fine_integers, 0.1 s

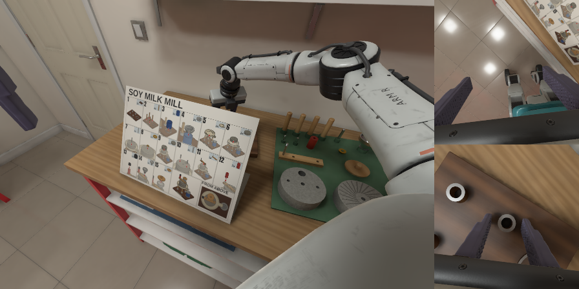R 675 -383 56, 33 -9 -94, -27 -96 0, 54. L 416 145 373, 0 0 -100, 0 -100 0, 128. Base. Head -30 43. Camera 142 -42 494, 63 -37 -68, -50 -87 0
67524,-38300,5626,30178,-4087,5298,5384,41557,14476,37320,-31407,-6,-16,12800,0,0,0,-5251,7517

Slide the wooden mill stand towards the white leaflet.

67561,-38337,4669,30180,-4092,5320,5384,41552,14475,37324,-31406,-4,-17,12800,-7,2,0,-5246,7517
